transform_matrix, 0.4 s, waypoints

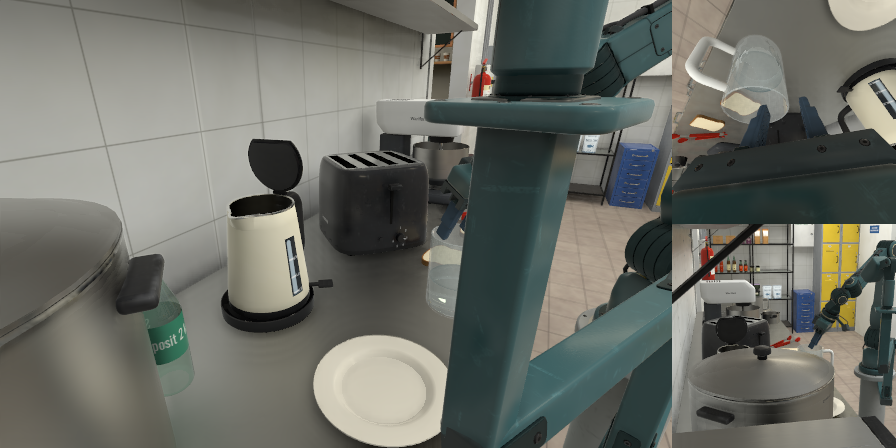R 257 139 184, 43 -10 -90, 22 98 0, 42. Camera -41 648 412, 71 -60 -37, -65 -76 -2
matrix: -0.875 0.219 0.431 0.257 0.197 0.976 -0.097 0.139 -0.442 0.000 -0.897 0.184; gripper: 0.042

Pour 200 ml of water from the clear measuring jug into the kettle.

matrix: -0.875 0.220 0.431 0.275 0.197 0.976 -0.097 0.135 -0.441 0.000 -0.897 0.146
